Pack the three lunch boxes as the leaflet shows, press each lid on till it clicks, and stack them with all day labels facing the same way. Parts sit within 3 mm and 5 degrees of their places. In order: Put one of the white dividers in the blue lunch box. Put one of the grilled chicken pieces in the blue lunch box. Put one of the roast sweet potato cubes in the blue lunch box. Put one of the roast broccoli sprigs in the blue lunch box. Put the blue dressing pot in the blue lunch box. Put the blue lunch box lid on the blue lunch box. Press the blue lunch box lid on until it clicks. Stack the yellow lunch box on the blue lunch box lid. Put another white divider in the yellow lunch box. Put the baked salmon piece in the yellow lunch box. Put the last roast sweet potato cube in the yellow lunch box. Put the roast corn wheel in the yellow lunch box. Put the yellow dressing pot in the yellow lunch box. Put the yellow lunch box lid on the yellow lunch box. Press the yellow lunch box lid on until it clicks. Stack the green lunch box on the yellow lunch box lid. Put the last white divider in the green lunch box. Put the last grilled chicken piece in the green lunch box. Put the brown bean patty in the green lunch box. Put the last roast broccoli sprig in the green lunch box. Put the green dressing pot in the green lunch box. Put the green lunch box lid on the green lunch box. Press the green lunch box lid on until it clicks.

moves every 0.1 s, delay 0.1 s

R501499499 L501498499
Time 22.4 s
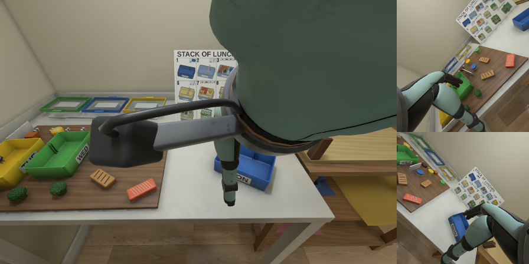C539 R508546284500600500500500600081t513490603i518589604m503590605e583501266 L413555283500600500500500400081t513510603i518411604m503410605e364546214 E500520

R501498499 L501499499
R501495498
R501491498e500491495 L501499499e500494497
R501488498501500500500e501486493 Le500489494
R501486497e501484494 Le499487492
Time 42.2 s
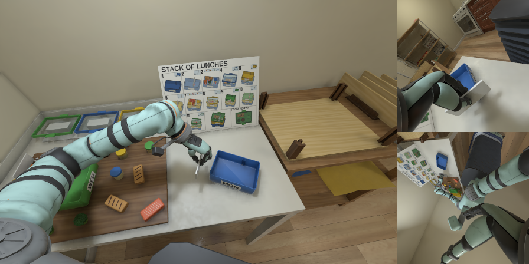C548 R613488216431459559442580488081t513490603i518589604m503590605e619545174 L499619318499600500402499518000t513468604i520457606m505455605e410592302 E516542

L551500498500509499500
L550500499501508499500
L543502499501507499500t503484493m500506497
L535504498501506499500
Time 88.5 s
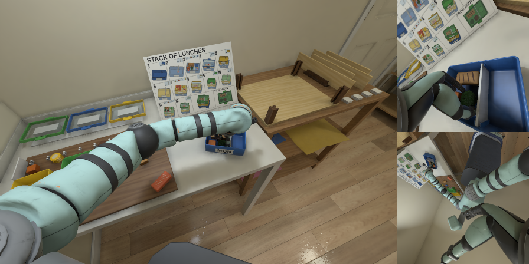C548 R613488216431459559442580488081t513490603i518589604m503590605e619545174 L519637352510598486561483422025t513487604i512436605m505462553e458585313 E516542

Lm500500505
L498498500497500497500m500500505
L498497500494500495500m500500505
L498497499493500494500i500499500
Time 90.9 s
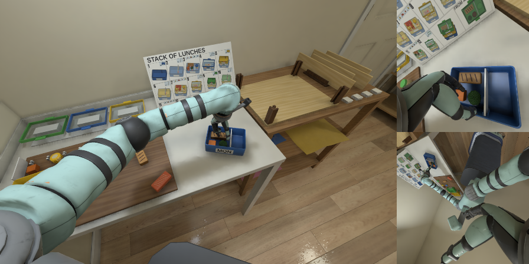C548 R613488215431459559442580488081t513490603i518589604m503590605e619545174 L519625351527590466555457429026t513487604i512434605m505463562e453581315 E516542

L498474500
L499485499
hold
hold
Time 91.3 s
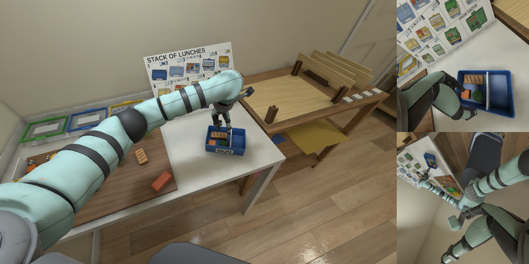C548 R613488215431459559441580488081t513490603i518589604m503590605e619545174 L519617351527590466555457429026t513487604i512434605m505463562e452575318 E516542

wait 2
Lt500502501i501497501m500500504
Lt500509501i503489501m499496519
Lt500517500i505483500m499476537
Lt500520498i505484499m500456537
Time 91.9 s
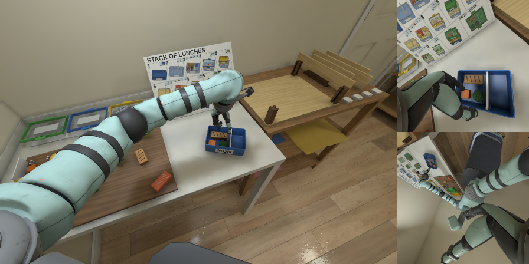C548 R613488215431459559442580488081t513490603i518589604m503590605e619545174 L519617351527590466556456429034t513492605i514428606m504463573e452575318 E516542

Lt500516498i505487498m501455524
Li503492498m501467508
Li502496499m501483501
hold
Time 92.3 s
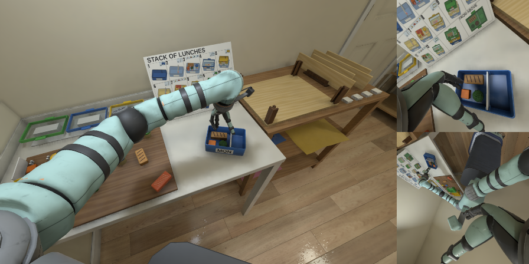C548 R613488215431459559442580488081t513490603i518589604m503590605e619545174 L519617351527590466556456429081t512510603i519412605m505415606e452575318 E516542

hold
L497497499t500497501m500500499
L491493498501501501500t500490501i500506501m500506500
L482490496502502502500t500485501i500511501m500512500
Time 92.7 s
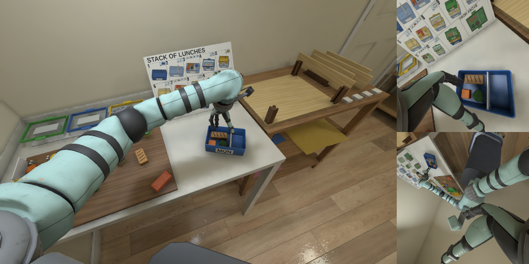C548 R613488215431459559441580488081t513490603i518589604m503590605e619545174 L518616351527590466556457429081t513509604i520411604m505411605e452575318 E516542

L469494494503503502500t500487500i500512500m500513500
L458500492504504503500t500490500i500511500m500512500e461506498
L452503491505505503500t500496500i500505500m500505500e456508495
L451503490505505503500t500497500i500505500m500505500e455505493
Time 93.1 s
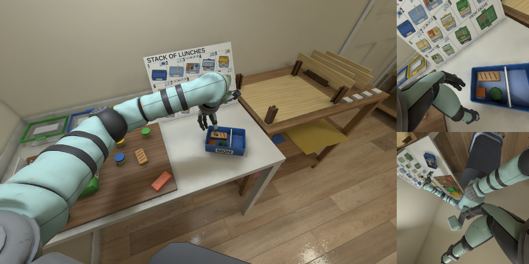C548 R613488216431459559442580488081t513490603i518589604m503590605e619545174 L504615349522593470553463424056t513494605i520425605m505426605e439575318 E516542

L450504490504505504500t500495500i500502500m500501500e455504490
L450504490504505504500t500499500m500502500e455503487
L450504490505504504500t500497500i500502500m500502500e455503483
L449504490505504504500t500501500i500501500e456503479
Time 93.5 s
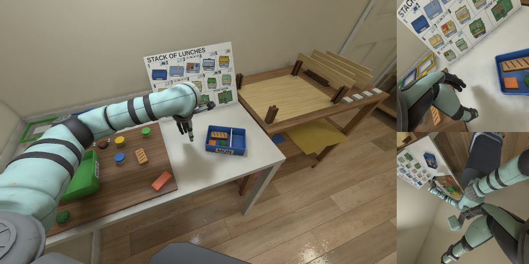C549 R613488215431459559441580488081t513490603i518589604m503590605e619545174 L482617345515596476549472417050t513491605i520428605m505428605e419577313 E516542

L449504490505505504500m500501500
L449504490505505504500
L449504490505505503500t500501500
L450504490505505503500
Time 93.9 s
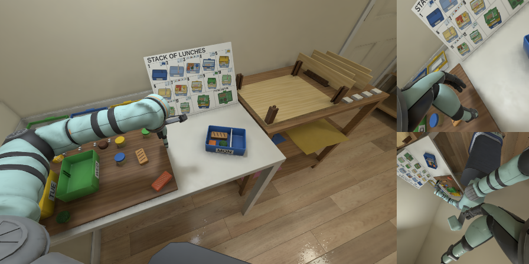C548 R613488216431459559442580488081t513490603i518589604m503590605e619545174 L460620341509598484544482412050t513491605i520429605m505429605e399577303 E516542

L450504490505504503500
L450504490505504503500e463484461
L451504490506504503500e466477460
L452504490506504503500
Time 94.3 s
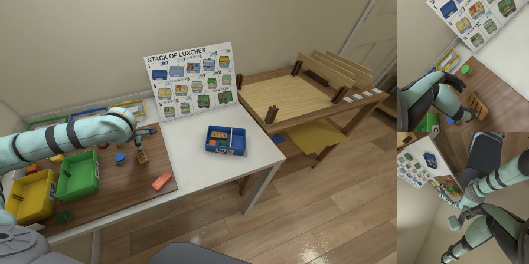C548 R613488216431459559442580488081t513490603i518589604m503590605e619545174 L438622337504600492539491408050t513491605i520429605m505429605e381571287 E516542

L458504492505504502500
L465503493504503501500
L475501494503503501500
L483500496502502501500
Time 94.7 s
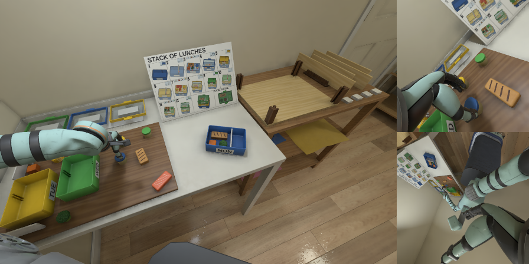C548 R613488216431459559442580488081t513490603i518589604m503590605e620545174 L422624335501600499533499406050t513492605i520429605m505429605e372556273 E516542

L491499498
hold
hold
L499505500
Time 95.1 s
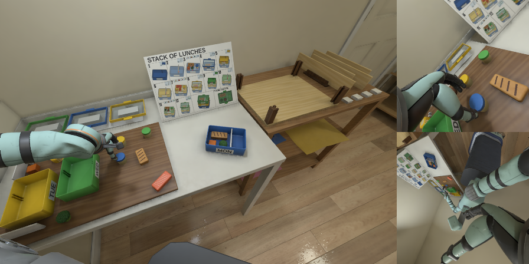C548 R613488216431459559442580488081t513490603i518589604m503590605e620545174 L418624334500600500532500405050t513492605i520429605m505429605e371549271 E516542

L499512500
L499516499
L500518499
L500516499
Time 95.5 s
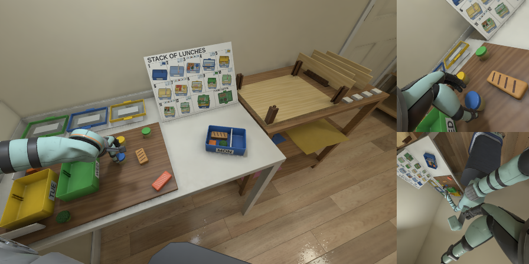C548 R613488216431459559442580488081t513490603i518589604m503590605e620545174 L418630334500600500532500405050t513492605i520429605m505429605e371555270 E516542

L500512499
L499509499
L499506499
L500503499
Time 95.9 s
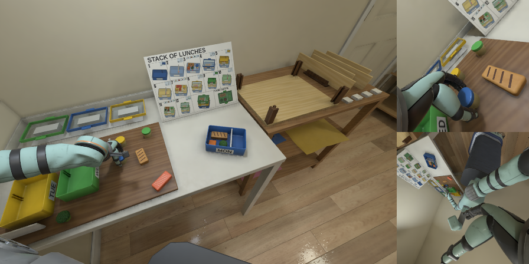C548 R613488216431459559442580488081t513490603i518589604m503590605e620545174 L418635334500600500532500405050t513492605i520429605m505429605e371562270 E516542

hold
hold
Lt500498500i500503500m500503500
Lt500492500i500508500m500508500
Lt500488500i500512500m500512500
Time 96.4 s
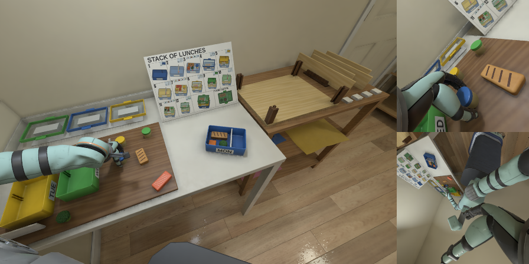C548 R613488216431459559442580488081t513490603i518589604m503590605e620545174 L418636334500600500532500405048t513491605i520430605m505431605e371563270 E516542

Lt500489500i500512500m500511500
Lt500497500i500502500m500502500
Lt501494499i500502500m500502499
Lt501489497i499504499m500504498
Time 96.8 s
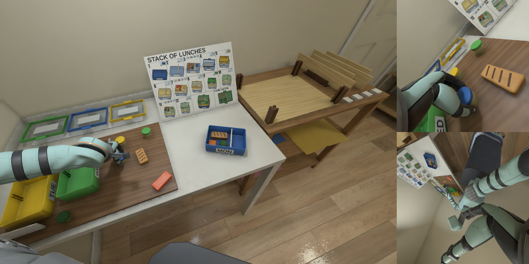C548 R613488216431459559442580488081t513490603i518589604m503590605e620545174 L418636334500600500532500405032t512483605i520439606m505439606e371563270 E516542

Lt501489497
Lt501488497i499508498m500507498
hold
hold
